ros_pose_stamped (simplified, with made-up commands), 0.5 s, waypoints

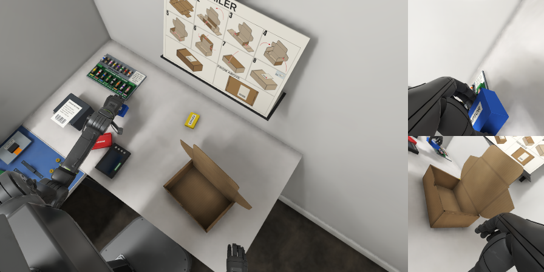R 344 -260 131, 13 11 -98, 74 65 17, 78, tips 12 -6 105, 18 85 106, 3 85 105, -11 85 102, -24 84 88. L 433 498 65, 7 40 -92, -91 -35 -22, 48, tips 13 -8 104, 18 -67 105, 4 -68 105, -10 -64 103, -23 -64 91. Base. Camera 321 -158 1112, 26 27 -93, 72 -70 0
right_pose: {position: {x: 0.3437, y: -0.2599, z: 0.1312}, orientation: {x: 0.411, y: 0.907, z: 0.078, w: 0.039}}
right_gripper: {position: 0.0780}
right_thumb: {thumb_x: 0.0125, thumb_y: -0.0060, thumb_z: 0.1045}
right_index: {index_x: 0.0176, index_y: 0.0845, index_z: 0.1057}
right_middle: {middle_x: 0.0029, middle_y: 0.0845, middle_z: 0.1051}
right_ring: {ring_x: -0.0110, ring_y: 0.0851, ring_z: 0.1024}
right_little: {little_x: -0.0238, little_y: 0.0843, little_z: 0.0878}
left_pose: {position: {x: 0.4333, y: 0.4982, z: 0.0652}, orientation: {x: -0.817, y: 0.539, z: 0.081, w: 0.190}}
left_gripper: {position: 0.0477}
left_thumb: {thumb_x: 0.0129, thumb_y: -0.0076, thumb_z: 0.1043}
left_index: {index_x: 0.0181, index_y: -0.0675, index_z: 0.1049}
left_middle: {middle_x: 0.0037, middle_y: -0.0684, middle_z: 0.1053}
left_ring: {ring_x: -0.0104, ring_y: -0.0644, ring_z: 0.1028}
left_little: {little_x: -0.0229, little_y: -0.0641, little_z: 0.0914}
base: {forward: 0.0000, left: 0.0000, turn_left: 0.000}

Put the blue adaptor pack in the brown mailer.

right_pose: {position: {x: 0.3438, y: -0.2600, z: 0.1312}, orientation: {x: 0.411, y: 0.907, z: 0.078, w: 0.039}}
right_index: {index_x: 0.0175, index_y: 0.0843, index_z: 0.1056}
right_middle: {middle_x: 0.0029, middle_y: 0.0847, middle_z: 0.1051}
right_ring: {ring_x: -0.0109, ring_y: 0.0853, ring_z: 0.1024}
right_little: {little_x: -0.0239, little_y: 0.0844, little_z: 0.0880}
left_pose: {position: {x: 0.4318, y: 0.4053, z: 0.1005}, orientation: {x: -0.712, y: 0.671, z: 0.044, w: 0.201}}
left_gripper: {position: 0.0328}
left_thumb: {thumb_x: 0.0119, thumb_y: -0.0246, thumb_z: 0.1023}
left_index: {index_x: 0.0171, index_y: -0.0615, index_z: 0.1049}
left_middle: {middle_x: 0.0040, middle_y: -0.0616, middle_z: 0.1041}
left_ring: {ring_x: -0.0102, ring_y: -0.0618, ring_z: 0.1025}
left_little: {little_x: -0.0230, little_y: -0.0644, little_z: 0.0914}
base: {forward: 0.0000, left: -0.0003, turn_left: 0.000}
